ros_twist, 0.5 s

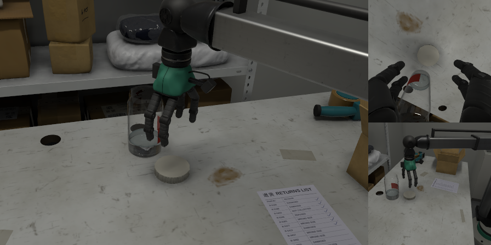R 506 -850 885, 0 0 -100, 77 64 0, 100, tips 18 -58 147, 18 58 147, -18 58 147, -18 -58 147. Camera 728 -228 1299, -32 -79 -52, -94 34 6

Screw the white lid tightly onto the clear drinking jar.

twist: {linear: {x: 0.000, y: -0.001, z: -0.098}, angular: {x: 0.00, y: 0.00, z: 0.00}}
gripper: {position: 0.100}
thumb: {thumb_x: 0.000, thumb_y: 0.000, thumb_z: 0.000}
index: {index_x: 0.000, index_y: 0.000, index_z: 0.000}
middle: {middle_x: 0.000, middle_y: 0.000, middle_z: 0.000}
ring: {ring_x: 0.000, ring_y: 0.000, ring_z: 0.000}
